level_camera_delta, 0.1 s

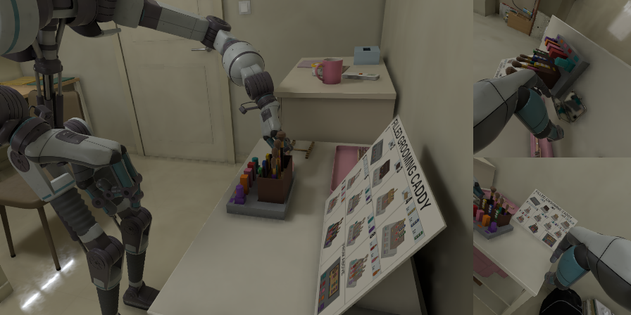R -232 315 489, 22 97 -2, 97 -22 -10, 13, tips 21 34 153, 23 82 155, 9 55 93. L 137 462 963, 54 84 -11, 20 0 98, 55, tips 21 -6 153, 21 -110 154, 9 -54 92. Base. Camera 528, -3 44 90, 100 7 0

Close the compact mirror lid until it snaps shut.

R500500500500500500501t500500500i499499500m500499500 L511490502504500519499t500500500i500500500m500500500 B500500500
